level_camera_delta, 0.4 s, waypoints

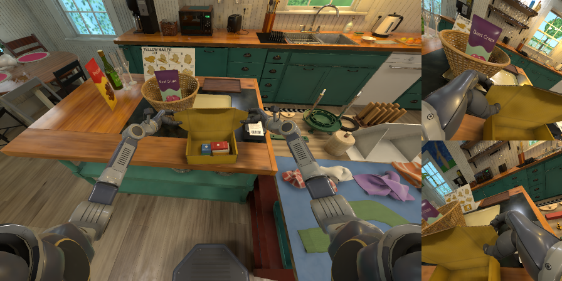R 166 505 582, -84 47 28, 28 -6 96, 34, tips 15 22 124, 23 71 125, 6 70 125, -10 40 66, -21 39 59. L -162 505 573, 82 47 32, 33 6 -94, 32, tips 15 -23 124, 23 -70 125, 6 -70 125, -10 -40 66, -21 -39 60. Base. Head 0 49. Camera 677, 0 76 65, 100 0 0

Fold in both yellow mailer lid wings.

R500500500500500500487t500506500i500493500m500492500r500500500l500500500 L500500500500500500487t500493500i500508500m500508500r500500500l500500500 B500500500 E500500
